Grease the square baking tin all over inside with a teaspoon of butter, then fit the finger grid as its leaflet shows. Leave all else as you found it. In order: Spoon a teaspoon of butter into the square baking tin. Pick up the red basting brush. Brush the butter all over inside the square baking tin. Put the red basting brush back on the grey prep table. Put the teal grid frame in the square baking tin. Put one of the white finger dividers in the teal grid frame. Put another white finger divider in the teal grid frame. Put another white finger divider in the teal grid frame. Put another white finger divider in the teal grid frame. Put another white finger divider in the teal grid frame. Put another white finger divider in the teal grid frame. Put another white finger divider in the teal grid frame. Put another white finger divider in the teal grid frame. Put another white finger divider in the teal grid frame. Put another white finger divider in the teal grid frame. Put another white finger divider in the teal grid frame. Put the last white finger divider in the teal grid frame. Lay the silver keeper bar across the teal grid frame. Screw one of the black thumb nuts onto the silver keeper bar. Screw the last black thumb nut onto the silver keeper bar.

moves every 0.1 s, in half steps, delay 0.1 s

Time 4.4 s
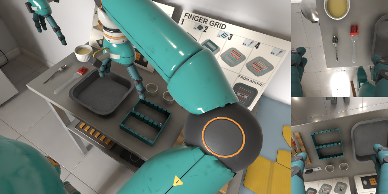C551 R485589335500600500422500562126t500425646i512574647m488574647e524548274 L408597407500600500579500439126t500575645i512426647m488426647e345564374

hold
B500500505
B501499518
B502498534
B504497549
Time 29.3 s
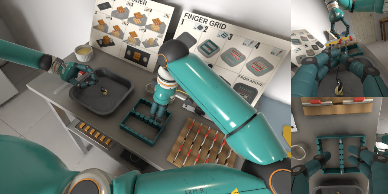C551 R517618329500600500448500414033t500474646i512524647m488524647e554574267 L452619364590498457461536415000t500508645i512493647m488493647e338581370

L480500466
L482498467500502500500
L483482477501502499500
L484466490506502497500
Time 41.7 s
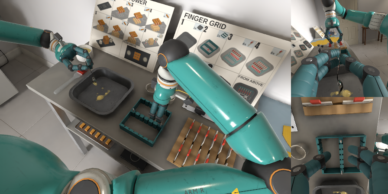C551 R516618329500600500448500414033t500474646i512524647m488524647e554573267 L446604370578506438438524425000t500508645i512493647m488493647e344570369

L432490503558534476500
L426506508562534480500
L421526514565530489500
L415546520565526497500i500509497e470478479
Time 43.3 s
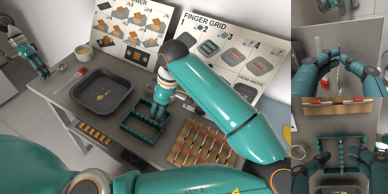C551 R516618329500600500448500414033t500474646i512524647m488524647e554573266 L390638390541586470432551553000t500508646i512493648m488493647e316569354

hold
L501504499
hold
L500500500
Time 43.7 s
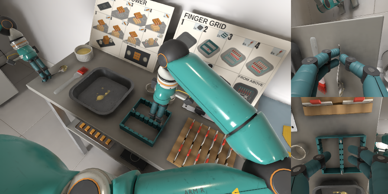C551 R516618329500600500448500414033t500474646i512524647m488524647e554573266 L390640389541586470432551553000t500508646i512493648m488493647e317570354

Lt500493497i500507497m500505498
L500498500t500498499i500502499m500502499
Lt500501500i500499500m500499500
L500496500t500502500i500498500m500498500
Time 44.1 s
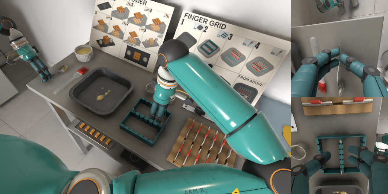C551 R516618329500600500448500414033t500474646i512524647m488524647e554573266 L390640389541586470432551553000t500509646i512493648m488492647e317570354

Lt500503500i500497500m500497500
L501496501t500504500i500496500m500496500
L500494500t500509500i500489499m500491500
L494480503i500491499
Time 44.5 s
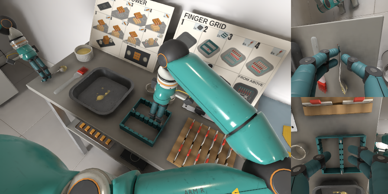C551 R516618329500600500448500414033t500474646i512524647m488524647e554573266 L390639390541586470432551553006t500513646i512489648m488489647e317570354

L489464508t500501500i500497499m500498500
L489458511504506501500t500506500i500493500m500493500
L494460508507516501500t500507500i500493500m500493500
L507474504511530503500
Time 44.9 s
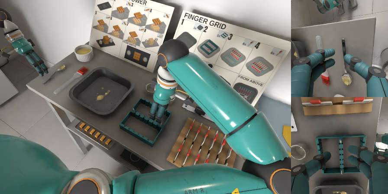C551 R516618329500600500448500414033t500474646i512524647m488524647e554573266 L388632391539587470434549557020t500519646i512481647m488482647e316568353

L518490499516542504500e533482516
L527496496521556504500m500498500
L533496493525566506500
L535496490530576507500
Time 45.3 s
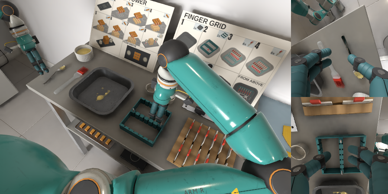C551 R517618329500600500448500414033t500474646i512524647m488524647e554574267 L393629391523593472463536586032t500525646i512476647m488476647e324564357

L538496490533582507500
L540494492534582506500e540478511
L538494490534584506500e535476507
L535496490531584506500e530480504
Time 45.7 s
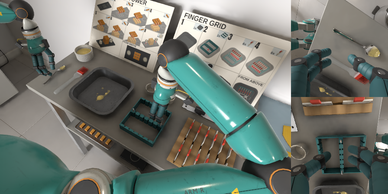C551 R517618329500600500448500414033t500474646i512524647m488524647e554573267 L400628389507599485514514598032t500525646i512476647m488476647e331561360

L534498492525584503500e524488504
L528498492516588501500e517498506
L521498493506590500500e514504508
L520500494501590499500e511506508
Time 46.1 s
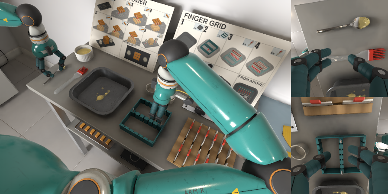C551 R516618329500600500448500414033t500474646i512524647m488524647e554574267 L406628387500600500572500569032t500525646i512476647m488476647e337558361

L520500494500590497500
L518502493499590499500
L520500494500588500500
L518500496500580500500
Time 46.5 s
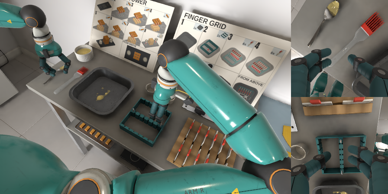C551 R516618329500600500448500414033t500474646i512524647m488524647e554573267 L411628386500600500600500508032t500525646i512476647m488476647e339561363

L516500496500570500500e511504506
L511500497500558500500e508500503
L508498497500546500500
L507500499500532500500
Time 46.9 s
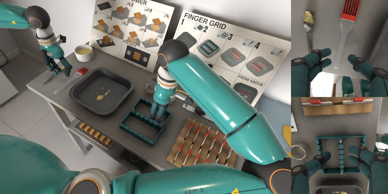C551 R516618329500600500448500414033t500474646i512524647m488524647e554574267 L414628385500600500592500460032t500525646i512476647m488476647e342562365

L504502499500518500500
L501500499500508500500
hold
hold
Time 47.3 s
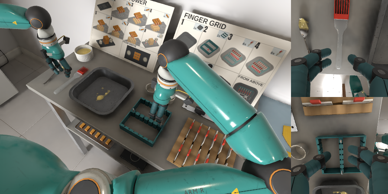C551 R516618329500600500448500414033t500474646i512524647m488524647e554574267 L415628385500600500586500448032t500525646i512476647m488476647e343563365

L494512492
L489524480
L484536470
L483542469
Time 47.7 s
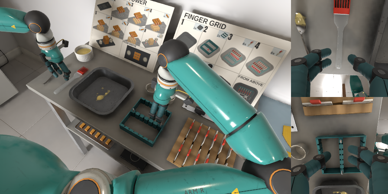C551 R516618329500600500448500414033t500474646i512524647m488524647e554574267 L413631382500600500586500449032t500525646i512476647m488476647e341563365

L484542476
L492538486
L497532494e500506503
L500526500
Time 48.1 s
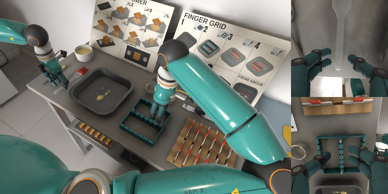C551 R516618329500600500448500414033t500474646i512524647m488524647e554574267 L410640378500600500586500449032t500525646i512476647m488476647e338566365

L500514500
L500508500
Lt500495500i500505500m500505500
hold
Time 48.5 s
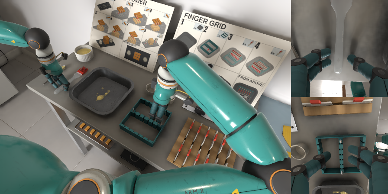C551 R516618329500600500448500414033t500474646i512524647m488524647e554573267 L411642378500600500586500449032t500525646i512476647m488476647e338567366

Lt500495500
Lt500494500i500505500m500505500
Lt500494500i500505500m500505500
L496508501499500501500i500505500m500505500
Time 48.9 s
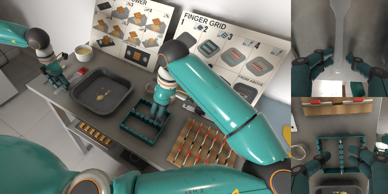C551 R517618329500600500448500414033t500474646i512524647m488524647e554574267 L411642377501600500586500449022t500520646i512481647m488481647e338567366

Lt500494500i500505500m500505500
Lt500494500i500505500m500505500
Lt500498500i500501500m500501500
Lt500487494i500509496m500509496
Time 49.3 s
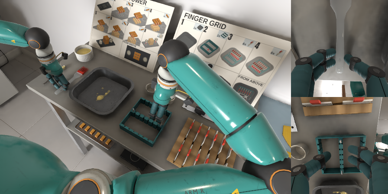C551 R517618329500600500448500414033t500474646i512524647m488524647e554574267 L411642377501600500586499448015t500517647i512485647m488485647e338567366

Lt500476488i500517492m500517492
Lt500468481i500524488m500524488
Lt500470483
hold
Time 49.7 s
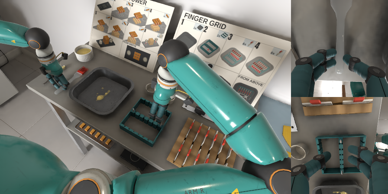C551 R516618329500600500448500414033t500474646i512524647m488524647e554574267 L411642378501600500586499449012t500515645i512486646m488486646e338567366

hold
L492504489
L483502475
L476502465
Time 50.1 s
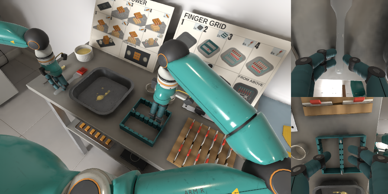C551 R517618329500600500448500414033t500474646i512524647m488524647e554574267 L410642376500600500586500449012t500515645i512486646m488486646e338567365

L473502459
L472502455
L472502455
L472504455e473496484
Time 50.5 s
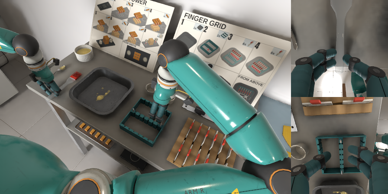C551 R517618329500600500448500414033t500474646i512524647m488524647e554574267 L404642366500600500586500449012t500515645i512486646m488486646e330567362

L473504456e476494484
L477504460e482496487
L482504470t500478489i500518492m500518492
L489504483t500492497i500506498m500506498
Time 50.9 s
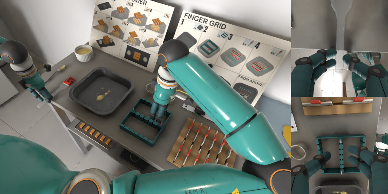C551 R516618329500600500448500414033t500474646i512524647m488524647e554573266 L399642359500600500586500449012t500515645i512487646m488486646e327566359

Lt500501500i500499500m500499500
L499500499t500502500i500498500m500498500
Lt500503500i500497500m500497500
Li500497500m500497500
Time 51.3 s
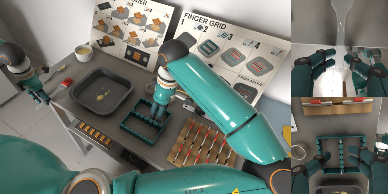C551 R517618329500600500448500414033t500474646i512524647m488524647e554573267 L398642357500600500586500449016t500518645i512484646m488484646e325566359

hold
Li500498500m500498500
Lt500501500i500498500
L500502500m500499500
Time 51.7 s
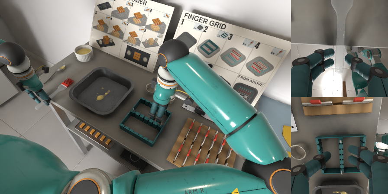C551 R516618329500600500448500414033t500474646i512524647m488524647e554573267 L398642357500600500586500449021t500519645i512482646m488481647e325566359

L500504500t500502500m500499500
L500506500
L500506500
hold
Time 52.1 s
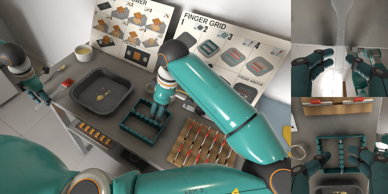C551 R516618329500600500448500414033t500474646i512524647m488524647e554573267 L398643357500600499586500449023t500521645i512481646m488480647e325566359

hold
Lt500497500i500503500m500504500
Lt500496500i500504500m500505500
Lm500505500
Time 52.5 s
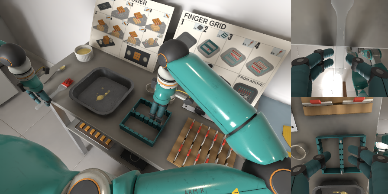C551 R516618329500600500448500414033t500474646i512524647m488524647e554573267 L398643357500600499586500449020t500519645i512482646m488483647e326566359

Lt500496500i500504500m500505500
Lt500498500i500504500m500502500
Lt500501500i500504500m500500499
Lt500494498i500503499m500505498
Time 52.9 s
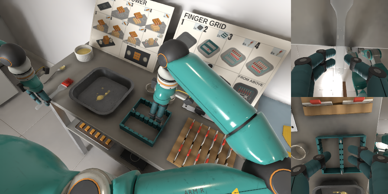C551 R516618329500600500448500414033t500474646i512524647m488524647e554573267 L398643357500600500586500449016t500518646i512485647m488485647e326566359

Lt500482492i500511495m500514494
Lt500472486i500519491m500522491
Lt500470483i500522489m500524489
Lt500472484
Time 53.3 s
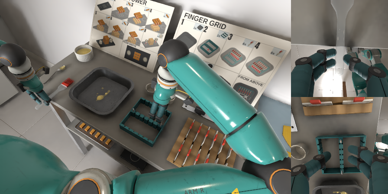C551 R516618329500600500448500414033t500474646i512524647m488524647e554573267 L398643357500600500586500449012t500515645i512486646m488486646e325566359

hold
Lm500524489
Lt500473485
hold
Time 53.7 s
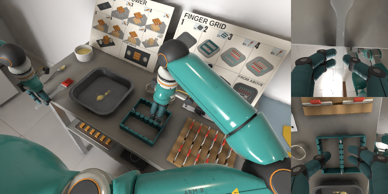C551 R516618329500600500448500414033t500474646i512524647m488524647e554573267 L398643357500600500586500449012t500515644i512486646m488486646e326566359

L500498500
L500480500
L500458500
L501436499
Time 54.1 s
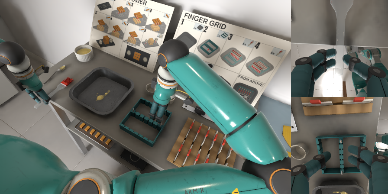C551 R516618329500600500448500414033t500474646i512524647m488524647e554573267 L398639357500600500586500448012t500515644i512486646m488486646e325565358

L506422500499498499500
L513418501494492497500e504470484
L525422503489486497500
L544432504480476497500
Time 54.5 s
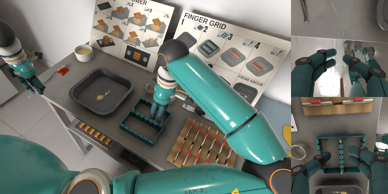C551 R516618329500600500448500414033t500474646i512524647m488524647e554573267 L401622357502600496589496454012t500515644i512486646m488486646e325559355

L561440504472466494500
L576444506466456491500
L588444506460450491500e557486520
L595444504456446490500e555490518
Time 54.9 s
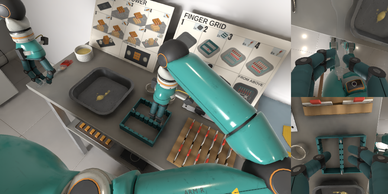C551 R516618329500600500448500414033t500474646i512524647m488524647e554573267 L415610358510597476597485481012t500515644i512486646m488486646e333557358

L599444506456444487500e551496517
L602454506456442487500e545502517
L605466503455442489500e544508518
L610482503455444489500e542516520
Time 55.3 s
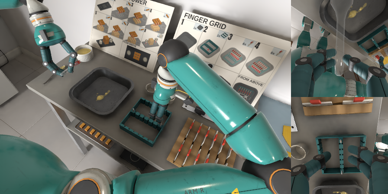C551 R516618329500600500448500414033t500474646i512524647m488524647e554573267 L437599358533583454593479529012t500515644i512486646m488486646e345555362

L616496503456444487500e540520520
L613504503458444489500t500473486i500523489m500525488e535522518
L603506501462448490500e533520516
L586508501467458490500e530518513
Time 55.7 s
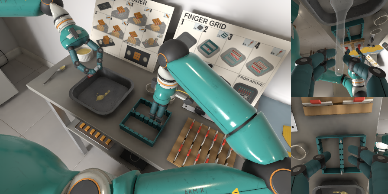C551 R517618329500600500448500414033t500474646i512524647m488524647e554573267 L463597359559563449571489569012t500515644i512486646m488486646e355559366

L568506500475466492500
L548504500483476494500
L530504499490486496500
L513502499494492497500
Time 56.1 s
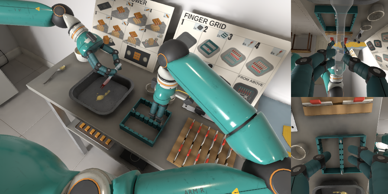C551 R516618329500600500448500414033t500474646i512524647m488524647e554573267 L477598359573551454554499584012t500515644i512486646m488486646e361562368

hold
hold
L482514496503500500500
L465530493503502500500
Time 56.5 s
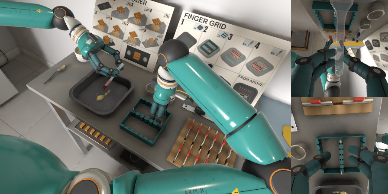C551 R517618329500600500448500414033t500474646i512524647m488524647e554573267 L476599358574550455551500586012t500515644i512486646m488486646e360563369

L458538491503502500500
L462542490
L477544492
L496540496
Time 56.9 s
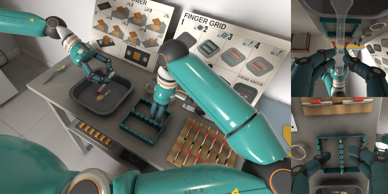C551 R516618329500600500448500414033t500474646i512524647m488524647e554573266 L469607357574550456552499585012t500515644i512486646m488486646e353565369

L513530493
L524518484
L531508477
L528502477
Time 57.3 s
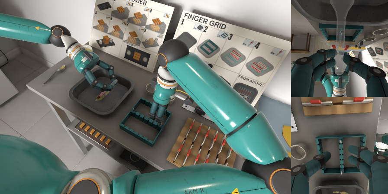C551 R516618329500600500448500414033t500474646i512524647m488524647e554573267 L472612354574550455552499585012t500515644i512487646m488486646e355568370

L500500489
L473500501
L480500520
L508502534
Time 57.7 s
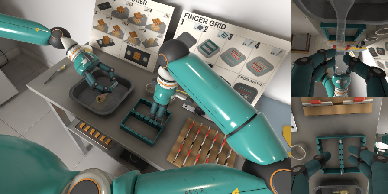C551 R516618329500600500448500414033t500474646i512524647m488524647e554573267 L471612353574551456552499585012t500515644i512487646m488486646e356567370

L535502535
L548500528500500497500
L552496524499500493500
L549494524497500492500e544520507
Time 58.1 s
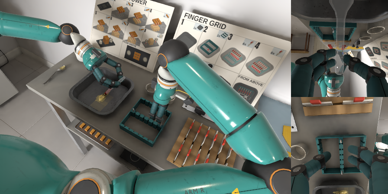C551 R517618329500600500448500414033t500474646i512524647m488524647e554573267 L479612360574550455552499585012t500515644i512487646m488486646e362570372

L547494527494500489500e542528509
L542492528492500486500
L525496531492500489500
L503498534496498493500
